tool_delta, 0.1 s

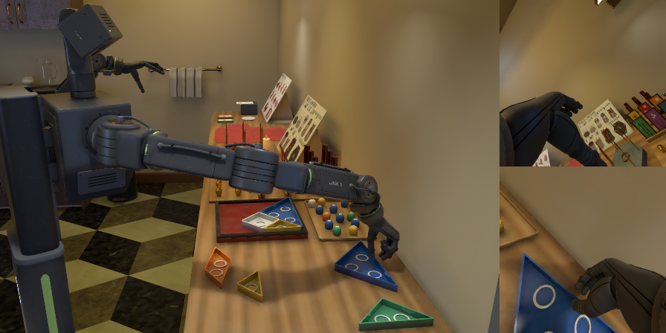R 326 568 1019, -14 99 -2, 98 14 13, 14, tips 13 26 105, 20 53 105, 5 52 105, -8 34 55, -18 33 50. L -362 209 1669, 63 76 14, -74 64 -17, 81, tips 13 10 103, 18 -89 104, 3 -90 105, -11 -90 102, -24 -88 86. Base. Camera 606, 0 31 95, 100 0 0

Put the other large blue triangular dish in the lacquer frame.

R499502514500500500500t500500500i500500500m500500500r500500500l500500500 L500500500 B500500500
